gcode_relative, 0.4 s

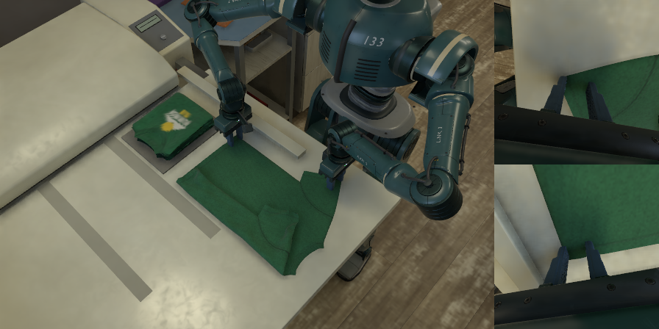R 332 -222 914, 0 -1 -100, 100 0 0, 27. L 247 102 914, 0 0 -100, 100 1 0, 32. Base. Camera 928 500 2040, -39 -45 -80, -71 71 -5

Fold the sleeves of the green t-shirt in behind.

T1 G91 G1 X3.8 Y0.3 Z0.0 A0.0 B0.0 C0.0 S15.6
T2 G91 G1 X4.8 Y0.3 Z-0.3 A-0.1 B0.2 C-0.1 S16.7
